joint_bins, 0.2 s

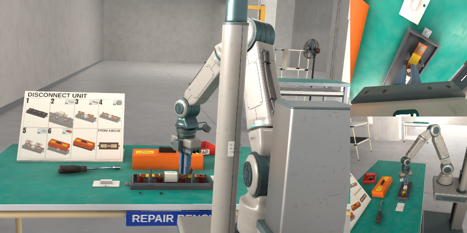R joints -1 21 26 121 -13 42 -86, 440 164 901, -1 0 -100, -86 -52 0, 13. Torso joints 469. Base. Camera -860 358 1339, 98 -12 -18, -11 -99 4

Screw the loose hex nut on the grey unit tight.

140 131 143 128 119 128 72 30 128 128 128 128
